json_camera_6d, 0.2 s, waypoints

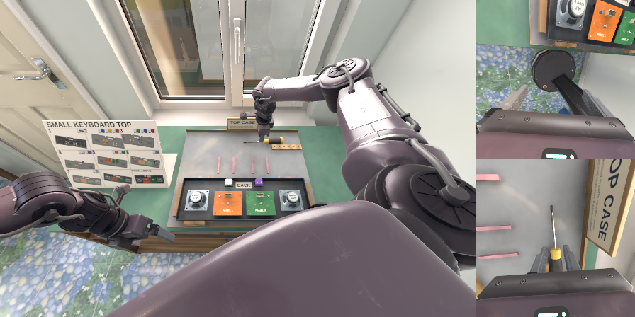R 112 -110 882, 3 46 88, -5 -88 47, 31. L -244 233 516, 35 61 71, 94 -21 -28, 110. Base. Head -30 55. Camera 732, 0 -57 -82
{"right": {"position": [0.112, -0.110, 0.882], "rotation": [-0.998, 0.062, 0.005, -0.053, -0.883, 0.466], "gripper": 0.031}, "left": {"position": [-0.244, 0.233, 0.516], "rotation": [0.020, -0.764, 0.645, 0.938, -0.210, -0.277], "gripper": 0.110}, "base": [0.000, 0.000, 0.000], "head": [-0.524, 0.960]}

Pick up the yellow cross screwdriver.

{"right": {"position": [0.112, -0.102, 0.895], "rotation": [-0.998, 0.063, 0.005, -0.053, -0.884, 0.465], "gripper": 0.018}, "left": {"position": [-0.245, 0.233, 0.516], "rotation": [0.019, -0.765, 0.644, 0.938, -0.210, -0.276], "gripper": 0.110}, "base": [0.000, 0.000, 0.000], "head": [-0.524, 0.960]}
